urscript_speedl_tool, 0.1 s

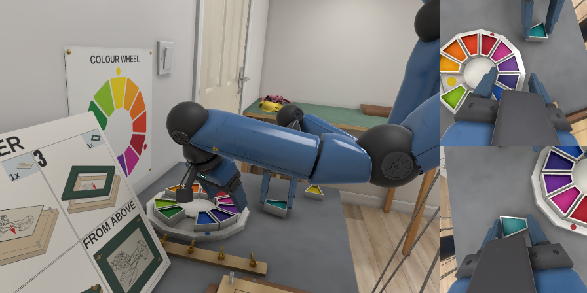R 164 349 693, -16 82 -55, -96 1 29, 55. L 38 312 618, 37 82 43, 76 0 -65, 70. Base. Camera 1182, 2 30 95, 100 -7 0

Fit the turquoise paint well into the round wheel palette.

speedl(in_tool([0.073, 0.025, -0.073, -0.15, 0.00, 0.22]), a=5) # right
rq_move(135) # right
speedl(in_tool([0.027, 0.085, 0.013, 0.38, -0.04, -0.54]), a=5) # left
rq_move(65) # left
set_base([0.000, 0.000, 0.00])
